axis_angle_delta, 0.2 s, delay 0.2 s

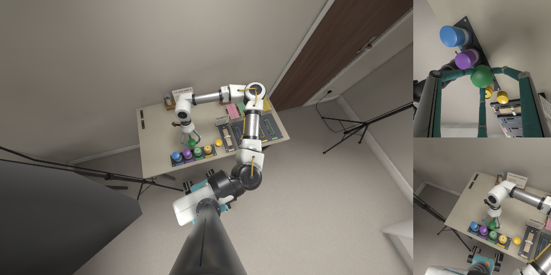R 365 -66 139, -26 5 -96, 39 -91 -15, 45, tips 0 -28 197, 24 15 199, -25 16 199. Camera 49 -31 1016, 33 -15 -93, -42 -91 0

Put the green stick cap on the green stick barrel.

position: -4.0 -1.8 -1.2; rotation: 0.08 1.00 0.00 2.7; gripper: 3.0; thumb: 0.0 3.4 -1.2; index: -4.6 -2.8 -2.3; middle: 4.5 -2.8 -2.2
